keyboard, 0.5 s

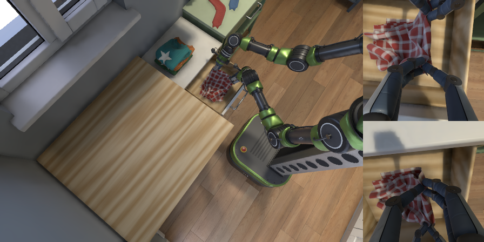R 265 1263 732, -9 99 6, 61 1 79, 0, tips 0 -6 145, 12 6 146, -12 5 146. L 358 1263 660, -36 90 23, 60 4 80, 0, tips 0 6 145, 12 -5 147, -12 -7 145. Base. Camera 1918, 3 96 28, 100 -3 0

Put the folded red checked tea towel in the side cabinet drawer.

R> d3 f3 w4 L> d3 f4 w4
